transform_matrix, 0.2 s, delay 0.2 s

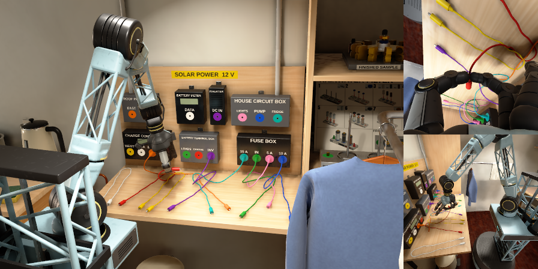R 587 -40 125, 7 -19 -98, 90 44 -2, 0, tips 0 -15 158, 30 117 163, 0 8 160, -30 117 163. Base. Camera -755 -720 836, 87 34 -35, 35 -94 -5
matrix: -0.437 0.897 0.068 0.587 0.877 0.442 -0.187 -0.040 -0.198 -0.022 -0.980 0.125; gripper: 0.000; thumb: 0.000 -0.015 0.158; index: 0.030 0.117 0.163; middle: 0.000 0.008 0.160; ring: -0.030 0.117 0.163
base: 0.000 0.000 0.000

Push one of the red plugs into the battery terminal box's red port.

matrix: -0.804 0.574 0.155 0.615 0.557 0.818 -0.143 -0.065 -0.208 -0.029 -0.978 0.124; thumb: 0.000 -0.012 0.157; middle: 0.000 0.003 0.158; ring: -0.030 0.118 0.163
